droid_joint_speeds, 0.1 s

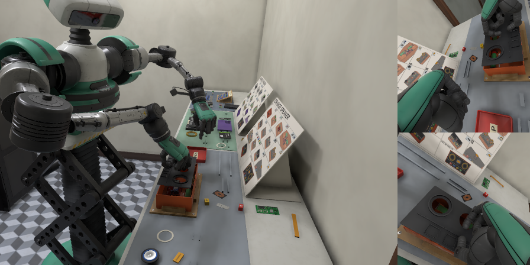R joints 88 41 -102 125 48 -67 82, 389 -20 889, -16 7 -98, 96 25 -14, 8, tips 18 31 107, 18 62 109, 6 45 63, -10 43 56, -22 42 51. L joints 100 83 -109 131 74 -43 12, 406 208 930, 0 0 -100, -76 65 0, 0, tips 21 -44 80, 17 -48 125, 6 -44 74, -10 -40 66, -22 -38 60. Torso joints 277. Base. Camera 704 -752 1347, -28 88 -37, 94 33 5

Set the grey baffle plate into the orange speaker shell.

[-0.05, 0.04, 0.02, -0.04, 0.08, 0.09, 0.01, 1.00, 0.000, 0.000, 0.000, 0.000, 0.000, 0.000, 0.000, 0.000, 0.000, 0.000, 0.000, 0.000, 0.000, 0.000, 0.000, 0.00, 0.00, 0.00, 0.00, -0.01, 0.00, 0.01, 1.00, 0.000, 0.000, 0.000, 0.000, 0.000, 0.000, 0.000, 0.000, 0.000, 0.000, 0.000, 0.000, 0.000, 0.000, 0.000, 0.000, 0.000, 0.000, 0.00]
